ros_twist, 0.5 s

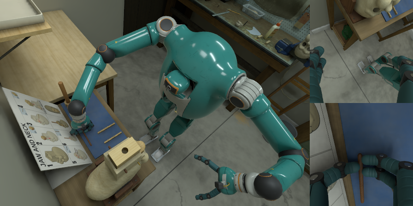R 569 -182 729, 4 0 -100, -100 1 -4, 2, tips 0 -11 129, 12 8 130, -12 8 130. L 317 361 966, 26 -53 -80, -54 -77 33, 126, tips 0 75 145, 12 -74 147, -12 -74 147. Base. Camera 639 260 1620, -49 -34 -80, -75 63 20

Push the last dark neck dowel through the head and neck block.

right_twist: {linear: {x: 0.000, y: 0.000, z: -0.003}, angular: {x: 0.00, y: 0.00, z: 0.00}}
right_gripper: {position: 0.000}
right_thumb: {thumb_x: 0.000, thumb_y: 0.003, thumb_z: 0.001}
right_index: {index_x: 0.000, index_y: 0.000, index_z: 0.000}
right_middle: {middle_x: 0.000, middle_y: 0.000, middle_z: 0.000}
left_twist: {linear: {x: 0.000, y: 0.000, z: 0.000}, angular: {x: 0.00, y: 0.00, z: 0.00}}
left_gripper: {position: 0.126}
left_thumb: {thumb_x: 0.000, thumb_y: 0.000, thumb_z: 0.000}
left_index: {index_x: 0.000, index_y: 0.000, index_z: 0.000}
left_middle: {middle_x: 0.000, middle_y: 0.000, middle_z: 0.000}
cmd_vel: {linear: {x: 0.000, y: 0.000}, angular: {z: 0.000}}
